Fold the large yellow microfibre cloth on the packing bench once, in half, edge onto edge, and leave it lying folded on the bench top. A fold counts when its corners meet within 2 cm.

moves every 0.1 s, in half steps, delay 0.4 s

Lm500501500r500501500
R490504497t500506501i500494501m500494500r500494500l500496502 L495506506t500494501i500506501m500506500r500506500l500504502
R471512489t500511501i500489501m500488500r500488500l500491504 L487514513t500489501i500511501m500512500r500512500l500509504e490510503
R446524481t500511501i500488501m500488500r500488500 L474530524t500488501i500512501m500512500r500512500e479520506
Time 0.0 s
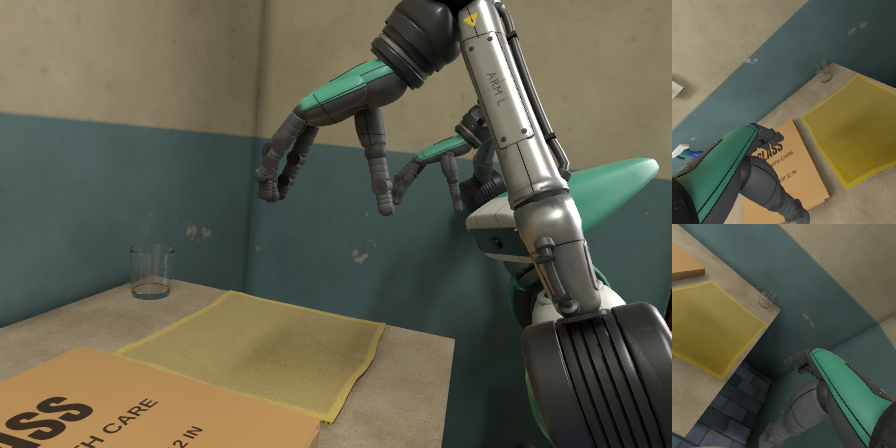C510 R547521470501600499405501530096t515488623i521606624m504606625r487607622l472604602e594518530 L501511369501600501595500470096t515512623i521394624m504394625r487393622l472396602e552533326

R424536475t500512500i500488500m500488500r500488500l500496502 L462546535t500487500i500512500m500512500r500512500l500504502e475528506
R410544471t500512500i500489500m500488500r500488500l501494503 L458560540t500488500i500511500m500512500r500512500l501506503
R407552469t500508500i500496500m500493500r500494500l501491503 L458566542t500493500i500504500m500506500r500506500l501509503
R409558467500500502500t500513500i500495500m500496500r500495500l500490502 L458572540500500502500t500487500i500505500m500504500r500506500l500510502
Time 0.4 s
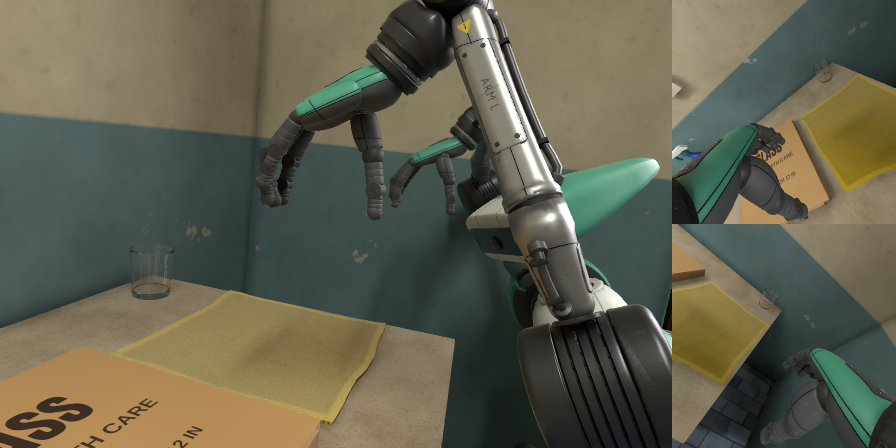C510 R541523468501600500405501530082t515498624i521594626m504595625r488595622l472596606e591518529 L499514371501600501595500470081t515502624i521406626m504405625r488405622l472404606e550535327

R411564467t500501500i500498500m500498500l500496501e458518474 L458580540t500499500i500502500m500502500r500502500l500504501
R415570470t500501500i500496500m500497500r500497500l500497500 L460588538500502502500t500499500i500504500m500504500r500503500l500503500
R420574472t501514498i500492499m500494499l500498500 L462594537t501487498i500508499m500505499l500502500
R428578477t500501500i500499500m500498500l500499500 L467598533t500500499i500501500m500501500
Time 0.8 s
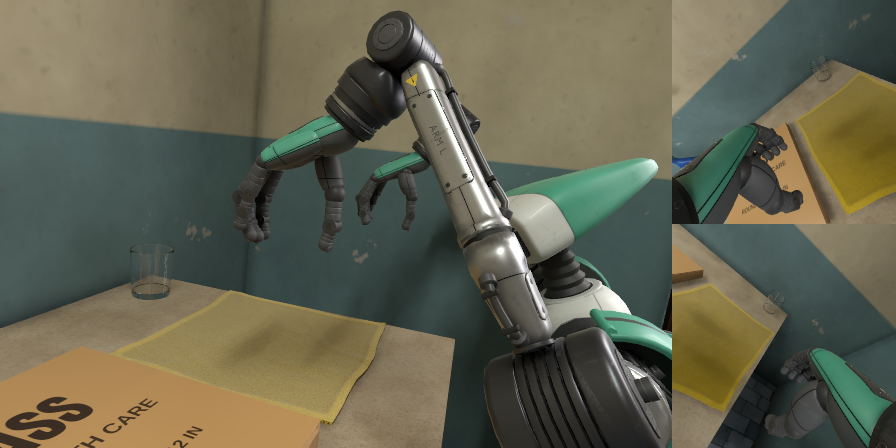C510 R522534462501600500405501531059t515511625i521585626m504585625r488585622l473587609e581522523 L490527380500600501595500470059t515489625i521415626m504415625r488415622l473413609e546541326

R436576480t500496500 L471596527500500500500t500504500
R453562483i500503500 L480580520i500497500
R471544489l500499500 L487556513
R486522495t500499500 L495528508
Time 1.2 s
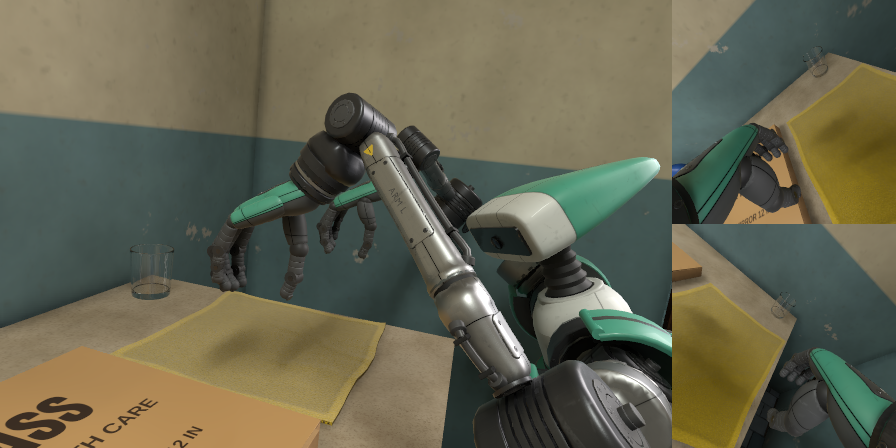C510 R506549456501600500405501531044t516520624i521578625m504580625r488582622l472584609e573527517 L482546387500600500595500469045t516480624i521422625m504420625r488418622l472416609e546548324

R496510498500500502500 L500510504
hold
hold
hold
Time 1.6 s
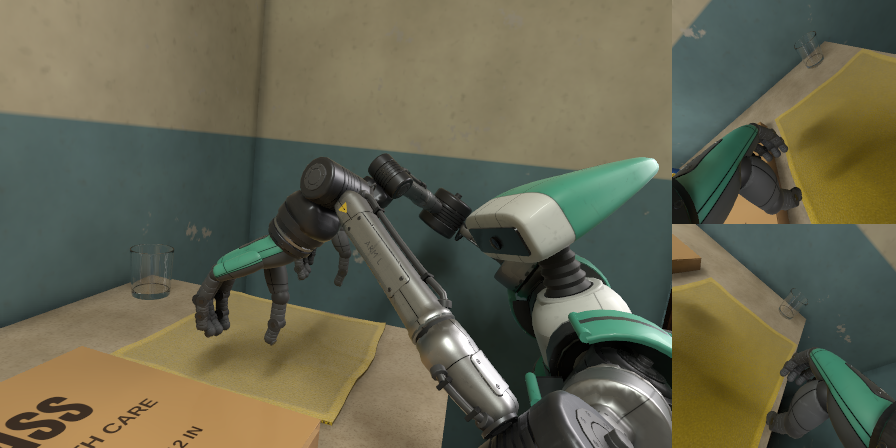C510 R499559454501600500405501531054t515512624i521581625m504581625r488582622l472584609e569531515 L478558390500600500595500469054t515488624i521419625m504418625r488418622l472416609e546552323

R492506503 L494504501
R481516508 L483514504
R471530511 L473528507
R463540512 L469536511
R465548513 L471544511
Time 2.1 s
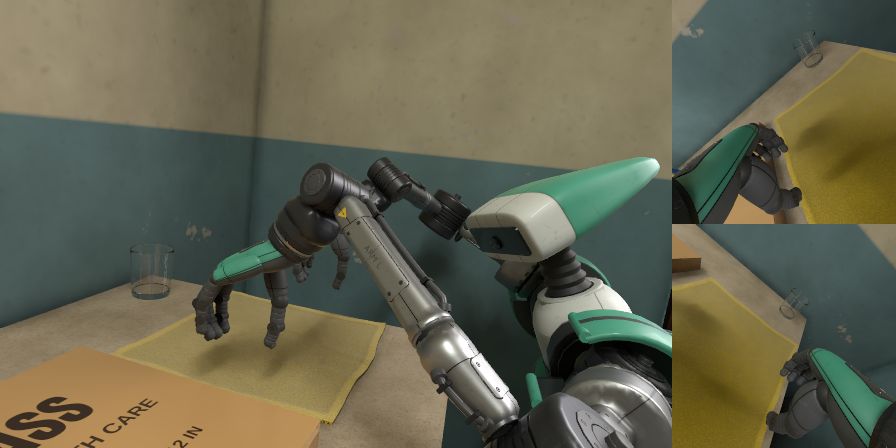C510 R498559453500600500405500531054t515512624i521581625m504581625r488582622l472583609e568532515 L478559391500600500595500470054t515488624i521419625m504418625r488418622l472416609e546552323

R473556509 L475550508500502502500
R483550506 L483550504
R492540503 L492540501
R498528502 L500526500
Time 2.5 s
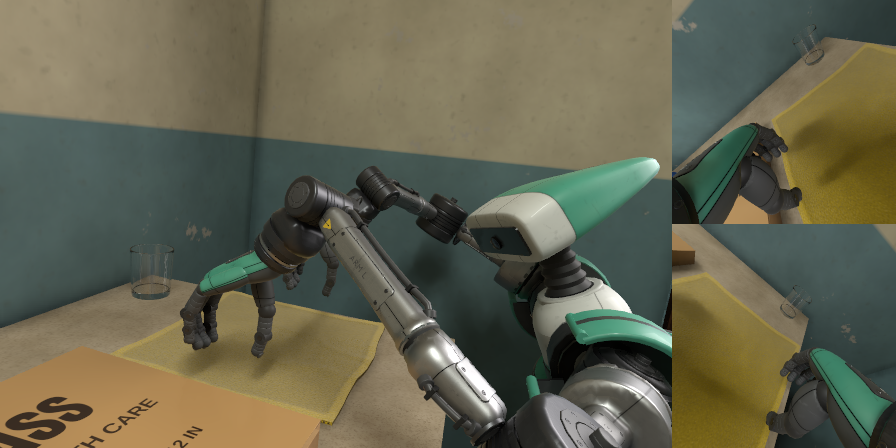C510 R493565455500600500405500531054t515512624i521581625m504581625r488582622l472583609e567535515 L474564392500600500595500470054t515488624i521419625m504418625r488418622l472416609e544553324

R500516500 L502516500
hold
R498512500 Lm500501500
R498510500
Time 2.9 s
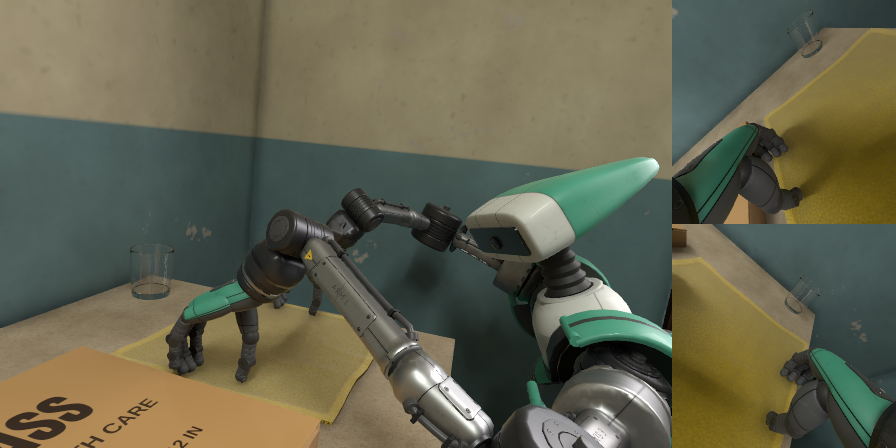C510 R488575457500600500405500530054t515512624i521581625m504581625r488582622l472583609e565540516 L469574393500600500595500469054t515488624i521419625m504418625r488418622l472416609e544556324

L498510500
hold
hold
Rt500504500i500497500m500497500r500497500l500498500 Lt500497500i500503500m500503500r500503500l500503500
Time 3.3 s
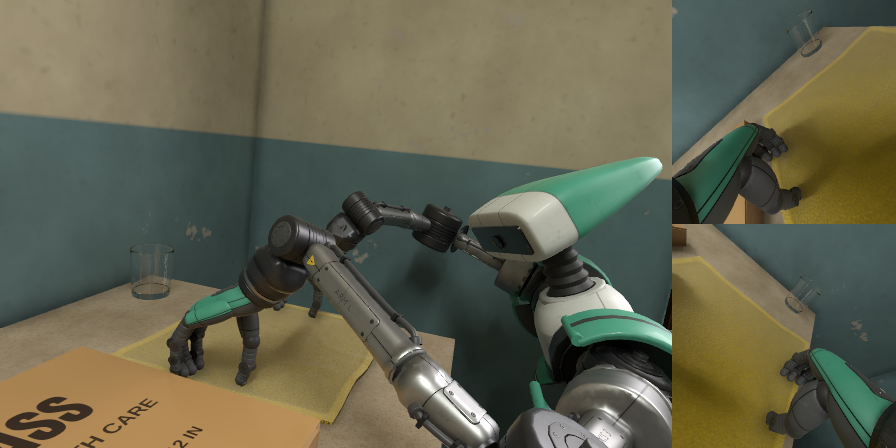C510 R489575457499600500405499531054t515512624i521581625m504581625r488582622l472583609e565540516 L470574393499600501595501469054t515487624i521418625m504418625r488418622l472416609e544556324

Rt500505500i500495500m500495500r500495500l500496500 Lt500495500i500505500m500505500r500505500l500504500
Rr500495500 Lr500505500l500504500
Rt500505500i500495500m500496500r500495500l500496500 Li500505500m500505500r500505500l500504500
Rt500505500i500495500m500496500r500495500l500496500 Lt501496500i500505500m500505500r500505500l500504500
Rm500496500r500495500l500496500 Lt501495500r500505500l500504500
Rt500505500i500495500m500496500r500495500l500496500 Li500504500m500504500r500505500l500505500
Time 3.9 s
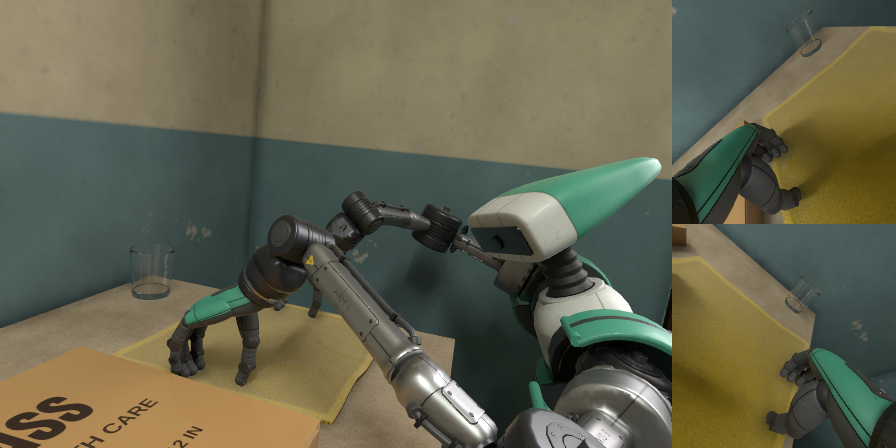C510 R489575457499600500405499531052t515513624i521579625m504579625r488579622l472581609e565541516 L470574393499600500595501469051t515487624i521421625m504421625r488421622l472419609e544556324

Rt500505500i500495500m500496500r500495500l500496500 Lt500495500i500504500m500504500r500505500l500505500
Rt500505500m500496500r500495500l500496500 Lt500495500i500504500m500504500r500505500l500505500
Rt500506500i500495500m500496501r500495500l500495500 Lt500495500i500504500m500504500r500505500l500505500
Ri500495500m500496501r500495500l500495500 Lt501495500i500504500m500504500r500505500l500505500
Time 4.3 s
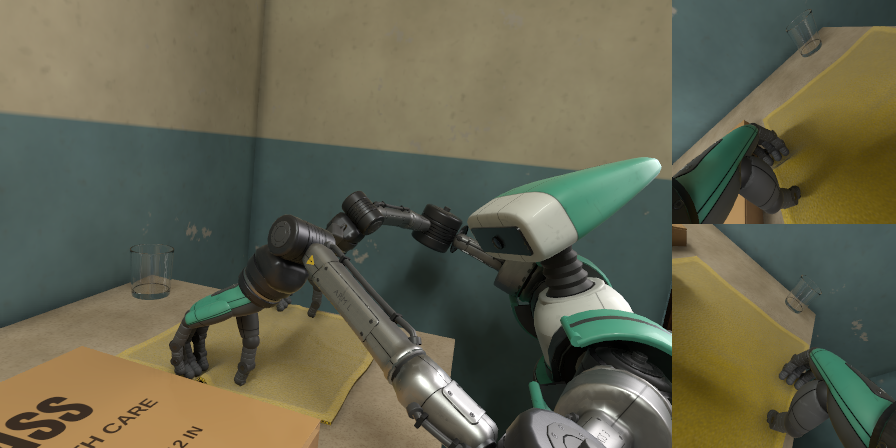C510 R489575457499600500405499531045t515515624i521574625m504574625r488573622l472576609e565541516 L470574393499600501595501469044t515485624i521426625m504426625r488427622l472424609e544557324

Rt500506500i500495500m500496500r500495500l500495500 Lt501495500i500504500m500504500r500505500l500505500
Rt500506500i500495500m500495500r500494500l500494500 Lt501494500i500504500m500504500r500505500l500506500
Rt500506500i500495500m500495500r500494500l501494500 Li500504500m500504500r500505500l500506500
R498510502t500507500i500495500m500496500r500494500l501494500 Lt500494500i500504500m500504500r500505500l501506500
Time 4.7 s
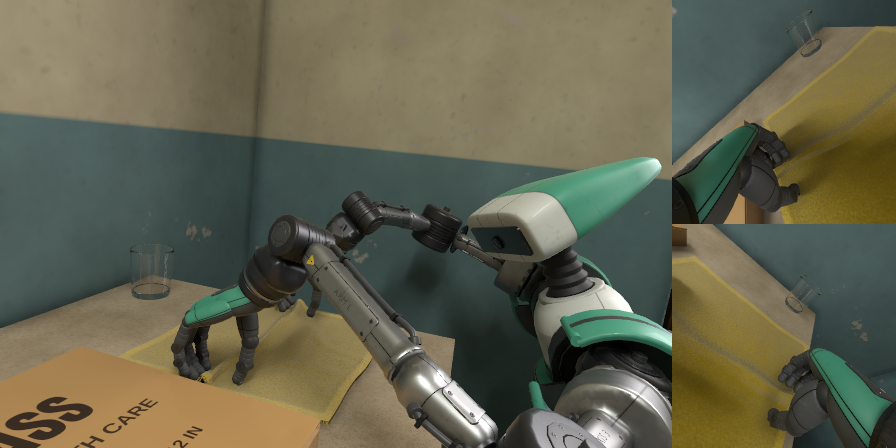C510 R489575457499600500405500531036t515517624i521569625m504568625r488566622l472570609e565541516 L470574393499600501595501469036t514482624i521431625m504431625r488435622l472431609e544556324

Rt500507500i500495500m500496500r500494500l500494500 L498510500t500494500i500504500m500504500r500505500l501506500
Rt500507500i500495500m500496500r500494500l500494500 Lt500494500i500504500m500504500r500505500l500506500
Rt500508500i500494500m500496501r500494500l500494500 Lt500494500i500504500m500504500r500506500l500506500
Rt500508500i500494500m500496501r500494500l500494500 Lt500493500i500505500m500504500r500506500l500506500
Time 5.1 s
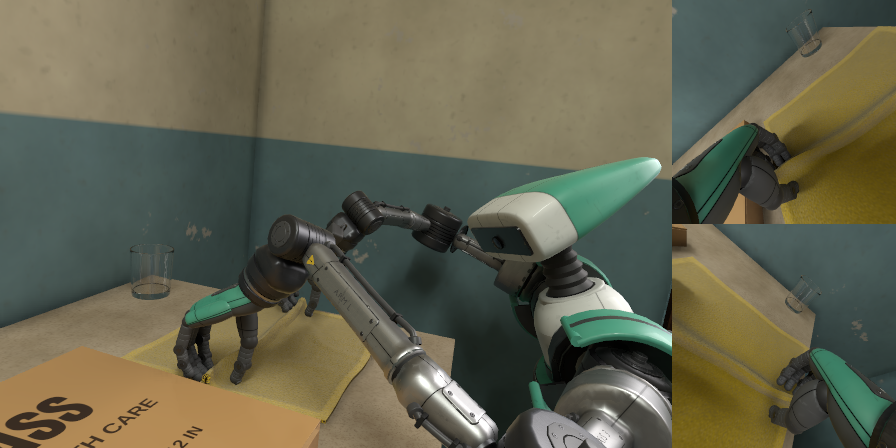C510 R489575457499600500405499530026t515521625i521563625m504562625r488559622l472562610e565540516 L470574393499600501595501469027t515478624i521435625m504436625r488441622l472439609e544556324

Rt500508499i500494499m500495500r500495499l500494500 Lt501493500i500505500m500504501r500506500l500506500
Rt500508499i500493499m500495499l500495499 Lt501493500i500505500m500504501
Rt500508499m500495500 Lt500493500i500505500m500505500
Rt500502500i500495499m500496500 Lt500493500i500505500m500505500
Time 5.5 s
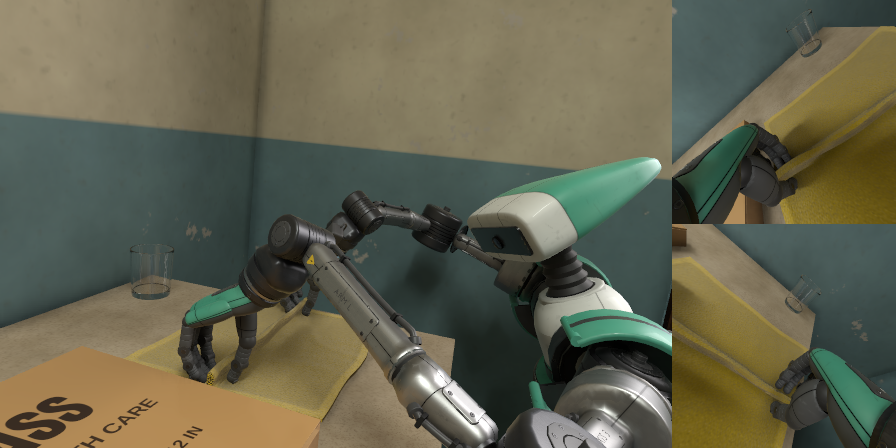C510 R489575457499600500405500530014t515528625i521556626m504557625r488551622l472555610e565540516 L470574393499600501595501469017t514473625i521440625m504441625r488448622l472447610e544556324

Ri500495499m500495500 Lt500492500i500506500m500505500
Rt501508498i500497499m500499499 Lt500497499i500506499m500506500
Rt501515496i499494498m500498498 Lt500493498i500503499m500502499
Rt502522493i499491496m500496497 Lt501485496i500507498m500504498
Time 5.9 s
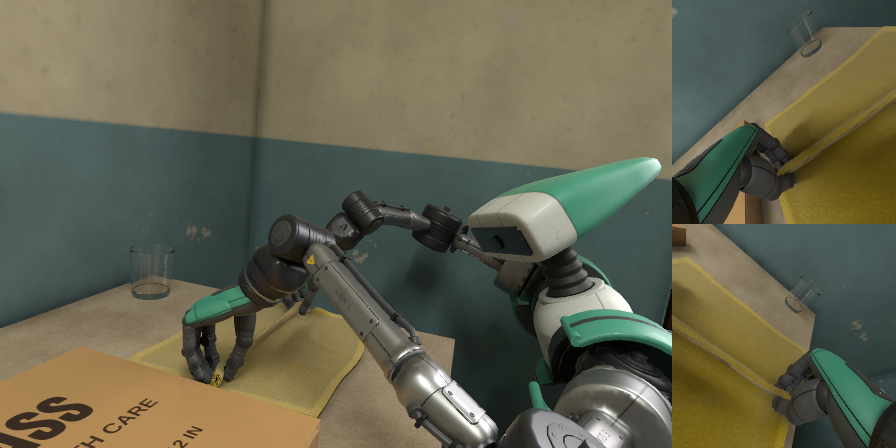C510 R489575457499600500405499530004t515533625i521551626m504552626r487547621l472549609e565540516 L470574394499600501595501469005t515466625i521446626m504447625r488452622l472451610e544556324

Rt502523493i499490496m500495498 Lt502478493i499509496m500505497
R498506500 L498508498t502474492i499511496m500506497
R498492500 L498492498
R496472500502500502500 L496474500500500500500
